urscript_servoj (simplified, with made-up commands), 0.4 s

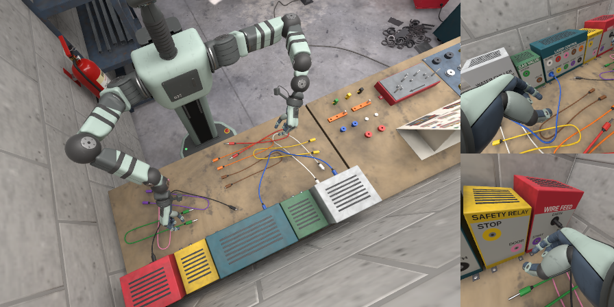R joints 119 30 27 109 35 40 46, 580 -251 156, 48 34 -81, 58 -82 0, 12, tips 13 22 104, 13 57 105, 5 36 62, -8 34 55. L joints 117 98 68 123 48 -12 -51, 413 292 251, -5 -58 -81, -100 9 -1, 12, tips 13 -22 104, 13 -57 105, 6 -36 62, -8 -34 55. Torso joints 793. Base. Camera 732 -5 1092, -35 8 -93, 41 91 -8
right: servoj([2.0725, 0.5185, 0.4711, 1.9063, 0.6051, 0.6949, 0.8052])
right: rq_move(217)
right: set_thumb([0.013, 0.022, 0.104])
right: set_index([0.013, 0.057, 0.105])
right: set_middle([0.005, 0.036, 0.062])
right: set_ring([-0.008, 0.034, 0.055])
left: servoj([2.0444, 1.7027, 1.1948, 2.1535, 0.8308, -0.2142, -0.8860])
left: rq_move(216)
left: set_thumb([0.013, -0.022, 0.104])
left: set_index([0.013, -0.057, 0.105])
left: set_middle([0.006, -0.036, 0.062])
left: set_ring([-0.008, -0.034, 0.055])
set_torso([0.793])
set_base([0.000, 0.000, 0.0000])

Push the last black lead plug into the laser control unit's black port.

right: servoj([1.9112, 0.2909, 0.5933, 1.8771, 0.7058, 0.8221, 0.9254])
right: set_index([0.013, 0.056, 0.105])
right: set_middle([0.005, 0.036, 0.063])
left: servoj([2.0450, 1.7037, 1.1954, 2.1544, 0.8314, -0.2144, -0.8859])
left: set_thumb([0.013, -0.021, 0.104])
set_base([0.000, 0.000, 0.0004])
